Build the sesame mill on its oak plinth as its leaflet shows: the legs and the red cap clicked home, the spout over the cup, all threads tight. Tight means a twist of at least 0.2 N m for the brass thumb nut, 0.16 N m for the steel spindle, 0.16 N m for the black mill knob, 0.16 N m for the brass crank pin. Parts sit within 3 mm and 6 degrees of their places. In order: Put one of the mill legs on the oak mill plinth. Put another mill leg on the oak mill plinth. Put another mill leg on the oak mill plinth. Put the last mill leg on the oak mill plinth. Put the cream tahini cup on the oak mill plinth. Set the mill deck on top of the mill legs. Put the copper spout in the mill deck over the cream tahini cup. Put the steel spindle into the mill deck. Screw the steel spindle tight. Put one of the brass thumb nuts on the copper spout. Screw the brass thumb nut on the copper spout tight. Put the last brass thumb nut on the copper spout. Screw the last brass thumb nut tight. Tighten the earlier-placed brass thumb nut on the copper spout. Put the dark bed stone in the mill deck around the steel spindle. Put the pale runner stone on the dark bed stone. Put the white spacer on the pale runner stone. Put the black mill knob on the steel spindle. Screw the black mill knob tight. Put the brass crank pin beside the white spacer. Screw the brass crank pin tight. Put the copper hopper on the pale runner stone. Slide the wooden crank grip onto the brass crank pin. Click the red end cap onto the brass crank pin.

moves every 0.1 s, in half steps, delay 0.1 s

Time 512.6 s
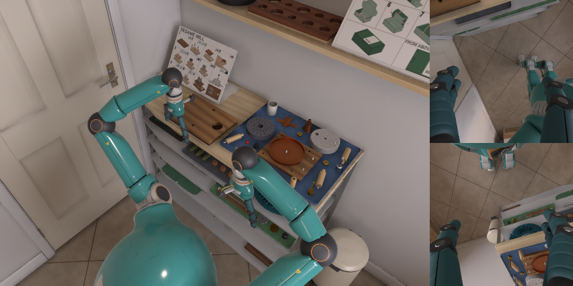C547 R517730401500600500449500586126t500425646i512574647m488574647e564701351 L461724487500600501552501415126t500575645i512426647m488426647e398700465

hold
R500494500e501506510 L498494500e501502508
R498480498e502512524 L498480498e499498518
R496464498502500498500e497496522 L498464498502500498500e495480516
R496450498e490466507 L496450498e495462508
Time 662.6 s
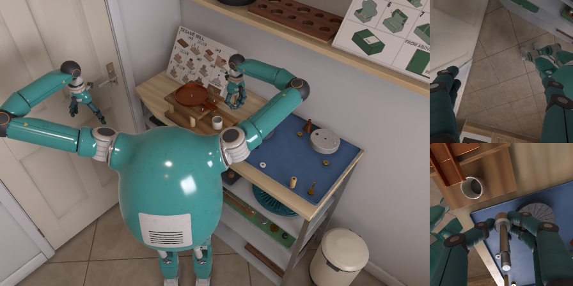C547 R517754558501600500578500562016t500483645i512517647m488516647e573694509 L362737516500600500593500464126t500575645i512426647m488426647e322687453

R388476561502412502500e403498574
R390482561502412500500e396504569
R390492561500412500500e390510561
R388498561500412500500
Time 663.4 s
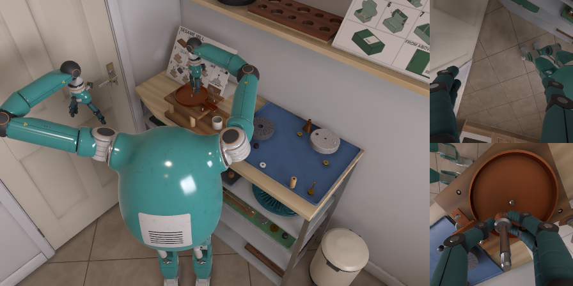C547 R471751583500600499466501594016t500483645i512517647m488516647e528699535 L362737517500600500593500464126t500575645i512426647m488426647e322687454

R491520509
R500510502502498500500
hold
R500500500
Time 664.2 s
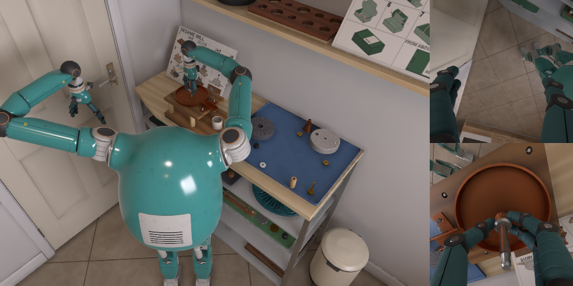C547 R467756586499600500455499589016t500483645i512517647m488516647e524701537 L362737516500600500593500464126t500575645i512426647m488426647e322687453

R502508500502500504500
R500508500500500504500
R500510500
R500510500
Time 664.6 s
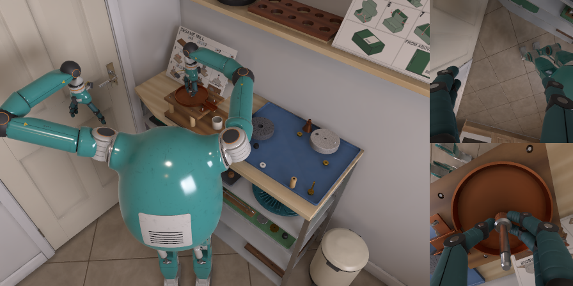C547 R467758586497600501455497589016t500483645i512517647m488516647e526703536 L362737516500600500593500464126t500575645i512426647m488426647e322687453

R500510500
R500508500
R500508500
hold
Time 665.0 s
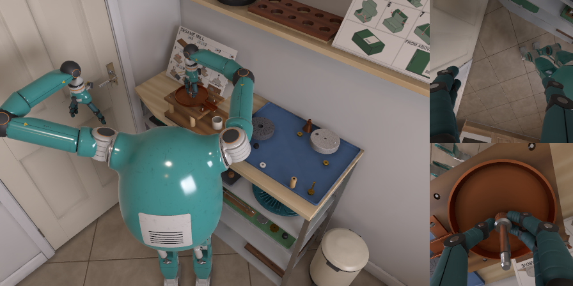C547 R468760586497600501455498589016t500483645i512517646m488516647e526704537 L362737516500600500593500464126t500575645i512426647m488426647e322687453

hold
R498504500500548500500t500518492i500485494m500486494
R498504498500596500500t500526487i500478491m500479491
R498504498500614500500t500528485i500478490m500478490
R498504498500616500500
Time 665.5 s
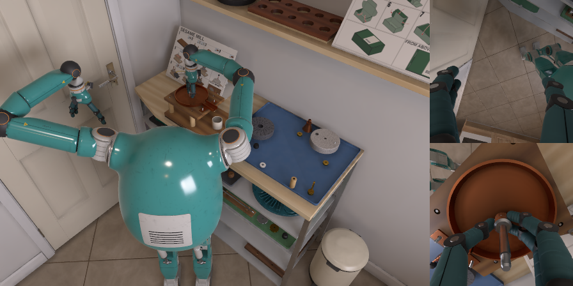C547 R467760586497600502487497599015t500484645i512516646m488516646e527703536 L362737516500600500593500464126t500575645i512426647m488426647e322687454

R498504500500618500500i500478490m500478490
R498504500500618500500e490484499
R498504500500618500500
R498504500500618500500
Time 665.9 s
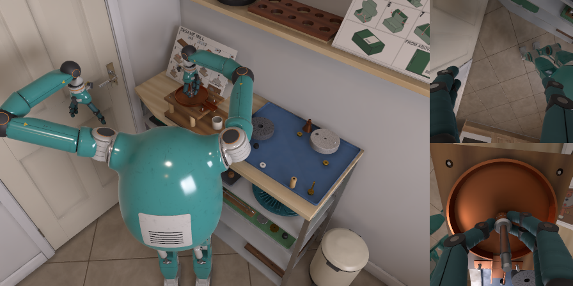C547 R467760586500600504566497575015t500484645i512516646m488515646e525701536 L362737516500600500593500464126t500575645i512426647m488426647e322687454

R498504502500618500500
R498504502500618500500
R500504502500620500500
R500504502500618500500
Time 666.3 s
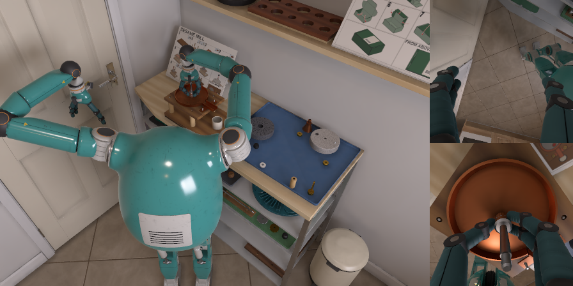C547 R467760586503600504600497499015t500484645i512516646m488515646e522699536 L362737516500600500593500464126t500575645i512426647m488426647e322687454

R500504500500618500500
R500504500500618500500
R502504500498618500500e488490499
R502504500498618500500
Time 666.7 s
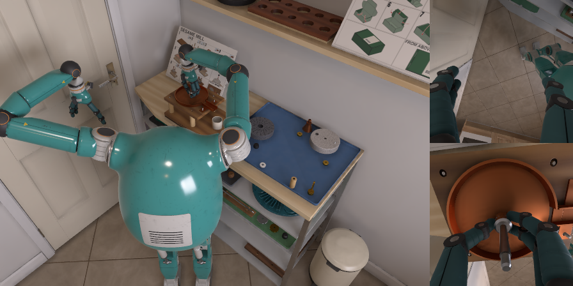C547 R467760587504600501565498424015t500484645i512516646m488515646e520698536 L362737517500600500593500464126t500575645i512426647m488426647e322687454

R502504500500618500500
R502504500500618500500
R502504498500618500500
R502504498498618500500
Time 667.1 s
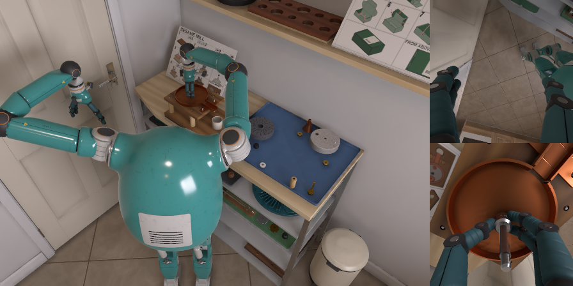C547 R467760587503600498484498401015t500484645i512516646m488515646e519696536 L362737516500600500593500464126t500575645i512426647m488426647e322687454

R502504498498618500500
R500504498500618500500
R500504496500618500500
R500504496498618500500
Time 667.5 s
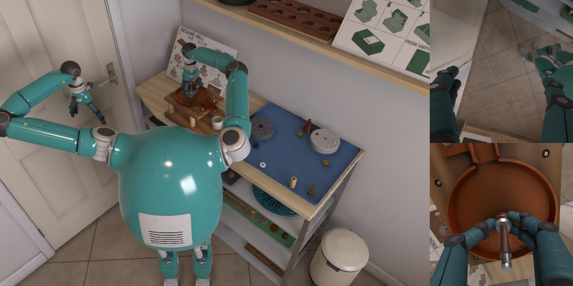C547 R468760587500600497415498448015t500484645i512516646m488515646e519694535 L362737516500600500593500464126t500575645i512426647m488426647e322687454

R500504496498616500500e500478494
R500504496500610500500
R498504498500570500500
R498504498500528500500
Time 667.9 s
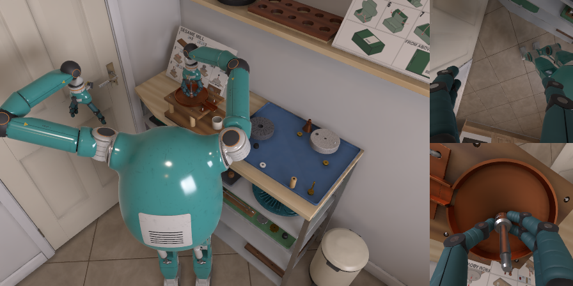C547 R468760587497600499404498528015t500484645i512516646m488515646e520689534 L362737516500600500593500464126t500575645i512426647m488426647e322687454

hold
hold
R500500500
hold
hold
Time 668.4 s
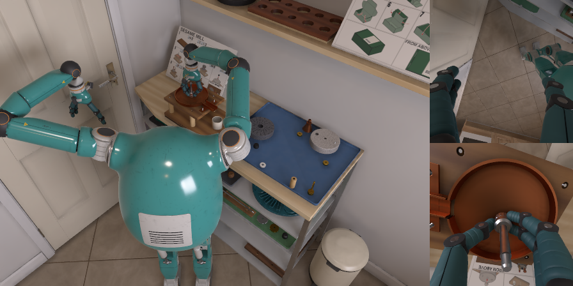C547 R468760587497600499408498540015t500484645i512516646m488515646e520689533 L362737516500600500593500464126t500575645i512426647m488426647e322687454

hold
R500500500
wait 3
Rt500526487i500479491m500479491
R500502500500494500500t500513495i500489497m500490497
R498504500500488500500t500499500i500500501m500500501
R498502500500478498500t500498500i500501500m500501500
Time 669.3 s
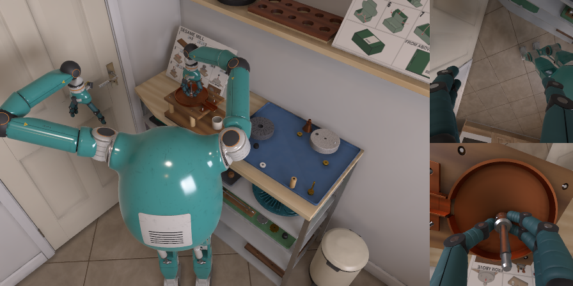C547 R468760587497600499407497537016t500484645i512517646m488516646e520689533 L362737516500600500593500464126t500575645i512426647m488426647e322687453

R498502500500464498500t500498500i500503500m500503500
R500500500502432498500t500497499i500504499m500504499
R500496500502404498500t500496500i500505500m500506500
R500494500504392498500t500495500i500503500m500506500
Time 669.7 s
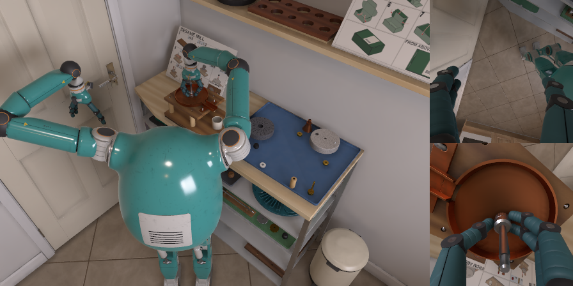C547 R468760587499600499400499499023t500480645i512520646m488519646e520690534 L362737516500600500593500464126t500575645i512426647m488426647e322687454

R500496500504388498500t500497500i500502500m500503500
R498498502502386498500t500498500
R498500502500386500500
R498500502500386500500
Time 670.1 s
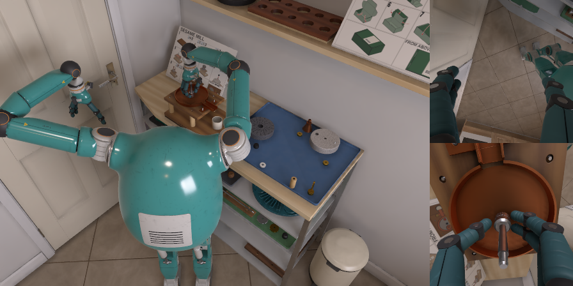C547 R468759587501600500433501426030t500476645i512523646m488523646e521692535 L362737516500600500593500464126t500575645i512426647m488426647e322687453

R498502500500386500500
R498502500500386500500
R496500500500386500500
R498500498500386500500
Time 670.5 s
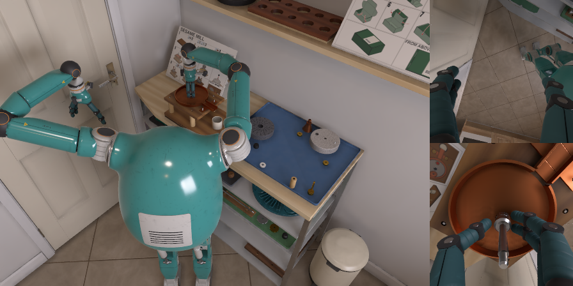C547 R467759587500600500510500401030t500476645i512523646m488523646e521696535 L362737516500600500593500464126t500575645i512426647m488426647e322687453

R498500498500386500500
R498500498500386500500
R498502498500386500500
R500502498500386500500e502504500
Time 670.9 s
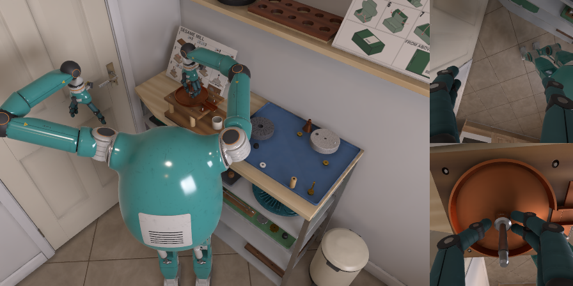C547 R467759587500600500581500442030t500476645i512523646m488523646e522698536 L362737516500600500593500464126t500575645i512426647m488426647e322687453

R500500498500386500500
R500498498500386500500
R500502496500386500500
R500502498500386500500
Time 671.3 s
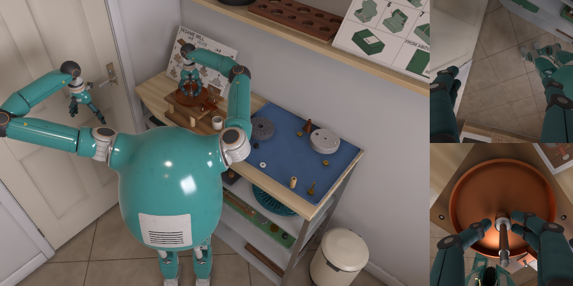C547 R467759586500600500598499522030t500476645i512523646m488523646e522700536 L362737516500600500593500464126t500575645i512426647m488426647e322687453

R502500498500386500500
R502500500500386500500
R504500500500386500500
R502500500500386500500
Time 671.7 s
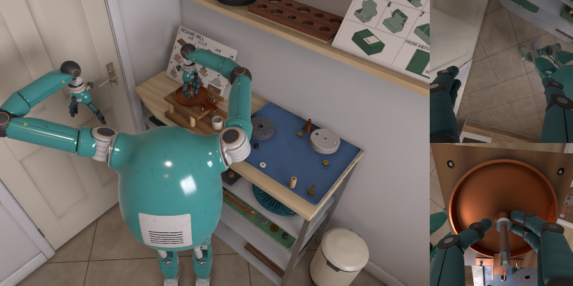C547 R467759586500600501549499587030t500476645i512523646m488523646e523702537 L362737516500600500593500464126t500575645i512426647m488426647e322687454

R502500500500386500500
R502500500500386500500
R502500500500394500500
R502500500500432500500
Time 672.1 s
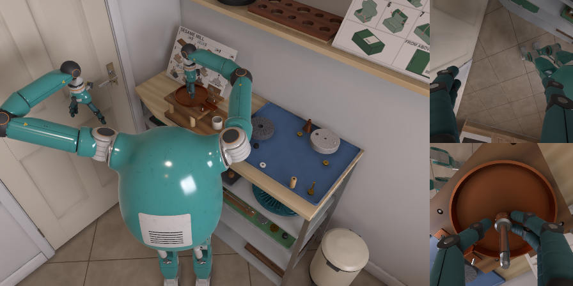C547 R467759586500600501468499595030t500476645i512523646m488523646e524704537 L362737516500600500593500464126t500575645i512426647m488426647e322687453

R500500500500474500500
R500500500
hold
Rt500503500i500496500m500496500
Rt500504500
Ri500495500m500496500
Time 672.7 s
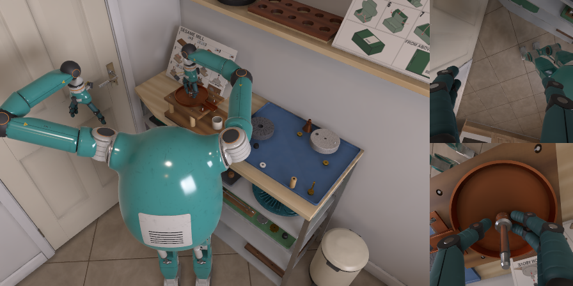C547 R467759586500600501449499586029t500476645i512522646m488522646e525704537 L362737516500600500593500464126t500575645i512426647m488426647e322687453

Rt500504500i500495500m500496500
Rt500504500i500495500m500501500
Ri500501500m500501500
Rt500504501i500501500
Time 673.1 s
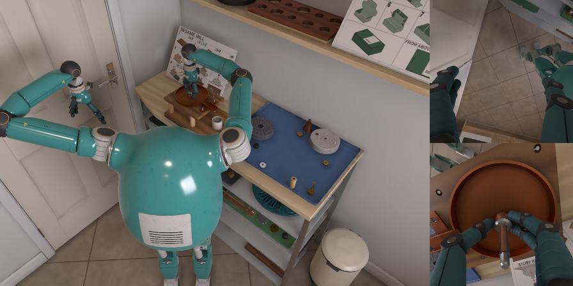C547 R467759586500600501449499586020t500481645i512518647m488519647e524704537 L362737516500600500593500464126t500575645i512426647m488426647e322687454

Rt500504498i500494498m500495498
Rt500514494i500484495m500486496
Rt500518491i500481493m500482494
R500500500500508500500
R500500500500548500500t500519492
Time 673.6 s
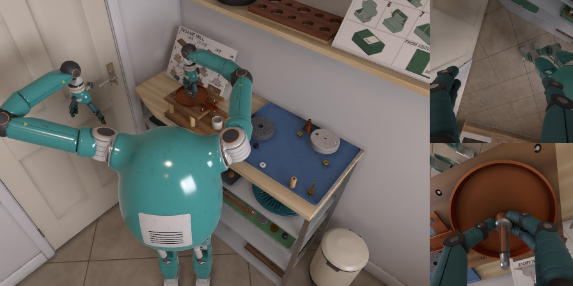C547 R467759586500600501450499587016t500484645i512516646m488517646e525704537 L362737517500600500593500464126t500575645i512426647m488426647e322687454

R498500498500590500500e496488500
R498500500500610500500
R498500500500616500500t500520491i500482493m500484495
R498500500500618500500t500522489i500480492m500482493
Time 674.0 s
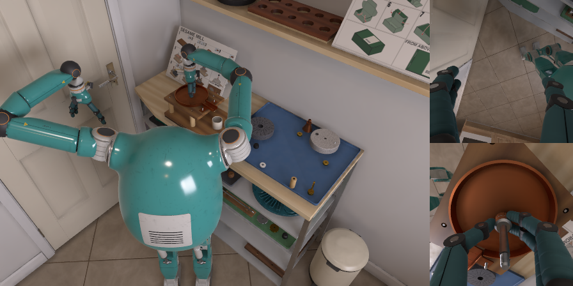C547 R467759586500600501512499599016t500484645i512516646m488517646e524703537 L362737516500600500593500464126t500575645i512426647m488426647e322687454

R498500500500618500500t500525487i500478491m500480492
R498500500500616500500t500526486i500477490m500479491
R500500500500616500500
R500500500500616500500
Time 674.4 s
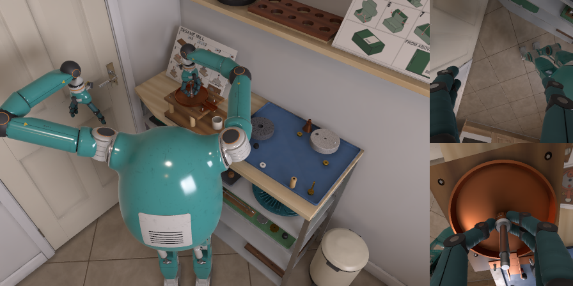C547 R467759586501600501583499555015t500484645i512516646m488517646e523701537 L362737517500600500593500464126t500575645i512426647m488426647e322687453

R500500500500616500500
R500500500500616502500e496486498
R500500500500618502500
R500500500500618500500
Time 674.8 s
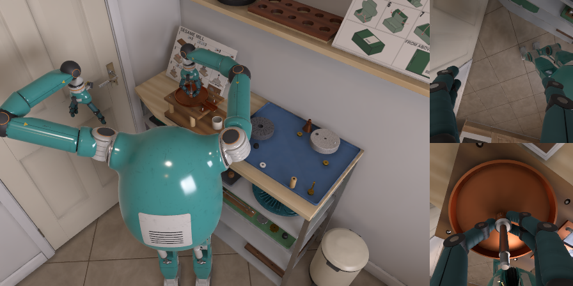C547 R467759587500600501596500473015t500484645i512516646m488517646e522699536 L362737517500600500593500464126t500575645i512426647m488426647e322687453

R500500500500616500500
R502500500500616500500
R502500500500616500500
R502500500500616500500
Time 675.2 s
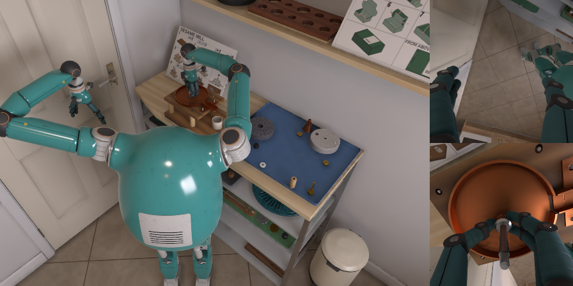C547 R467759587501600500542500409015t500484645i512515646m488517646e522697536 L362737517500600500593500464126t500575645i512426647m488426647e322687454

R502500500500616500500
R502500500500616502500e498482496
R502500498502618500500
R502500498502618500500
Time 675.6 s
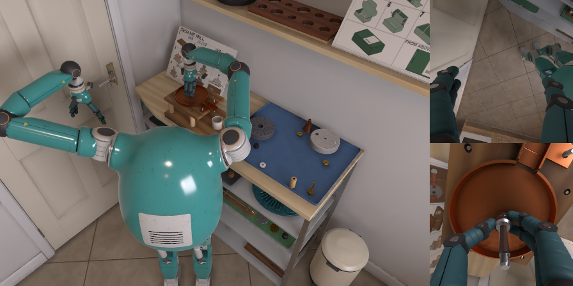C547 R468759587500600500459500409015t500484645i512516646m488517646e521695535 L362737516500600500593500464126t500575645i512426647m488426647e322687454

R500500498500616500500
R500500498500616500500
R500500498500616500500
R500500498500616500500
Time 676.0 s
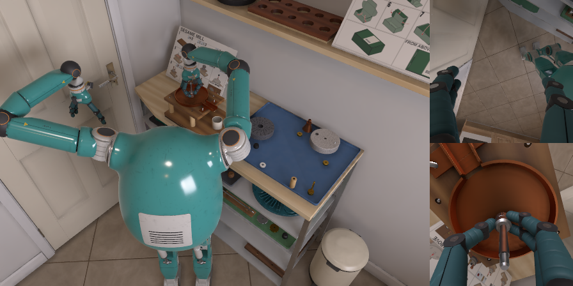C547 R468759587501600500404501472015t500484645i512515646m488517646e520691534 L362737516500600500593500464126t500575645i512426647m488426647e322687454

R500500498500610500500
R500500498500570500500
R500500500500526500500t500524488i500479491m500481493
Rt500521489i500481492m500484494
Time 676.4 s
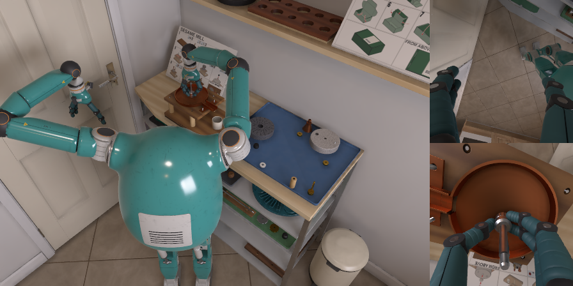C547 R468759586500600500406500534015t500484645i512515646m488517646e520689533 L362737516500600500593500464126t500575645i512426647m488426647e322687454

Rt500518491i500484493m500486495
Rt500514494i500488495m500489496
R500500500500494500500t500505498i500496499m500496499
R500500500500488500500t500499500i500501500m500501500
R500500500500478500500t500498500i500502500m500502500
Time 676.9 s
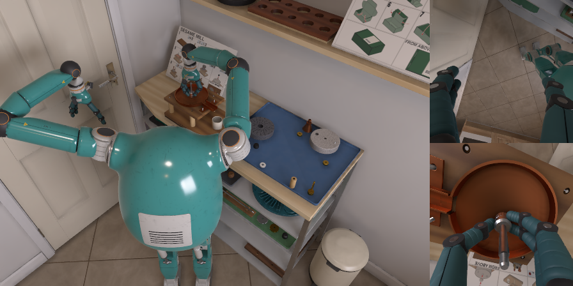C547 R468759586500600500405500531017t500483645i512516647m488517646e520689533 L362737516500600500593500464126t500575645i512426647m488426647e322687453

R500500502500462500500t500498500i500503500m500503500
R500500502500432500500t500497500i500504500m500504500
R500500502500404500500t500497500
R500500502500390500500m500502500
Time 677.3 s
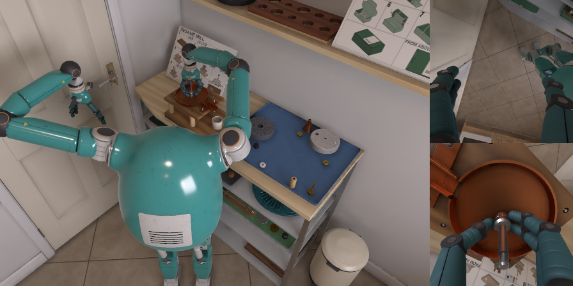C547 R468759587500600500400500493024t500480645i512520647m488521646e520690534 L362737516500600500593500464126t500575645i512426647m488426647e322687453

R500500502500388500500t500498500i500502500
R498500502500388500500t500498500i500502500
R498500502500388500500m500501500
R498500500500386500500
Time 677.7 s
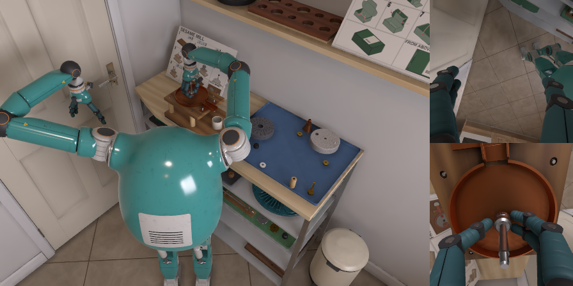C547 R468759587500600500438500422028t500477645i512522647m488522646e521694535 L362737516500600500593500464126t500575645i512426647m488426647e322687453

R496500500502386500500
R496500500502388500500e500504502
R498500500500388500500
R498500498500388500500
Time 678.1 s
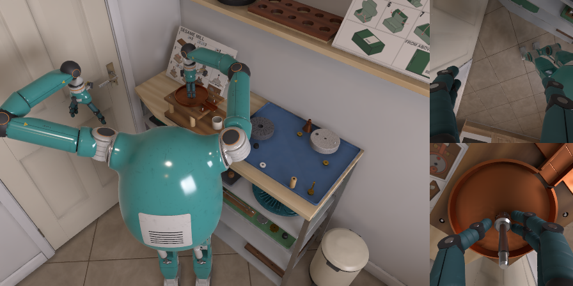C547 R467759587500600501516500401029t500476645i512523647m488523646e521696536 L362737516500600500593500464126t500575645i512426647m488426647e322687454

R498500498500388500500
R498500498500388500500
R500502498500388500500
R500502498500388500500
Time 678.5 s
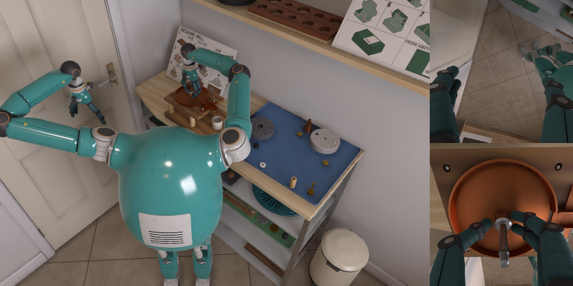C547 R467759587500600500584500445029t500476645i512523647m488523646e522698536 L362737516500600500593500464126t500575645i512426647m488426647e322687453

R500498498500388500500
R500500498500388500500
R500500498500388500500
R500500498500388500500
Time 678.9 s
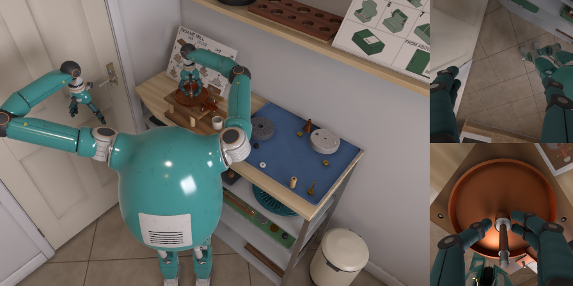C547 R467759586500600500597500524029t500476645i512523647m488523646e523701537 L362737516500600500593500464126t500575645i512426647m488426647e322687453

R502500498500388500500
R504502498500388500500
R502500500500388500500
R502500500500388500500e502500500
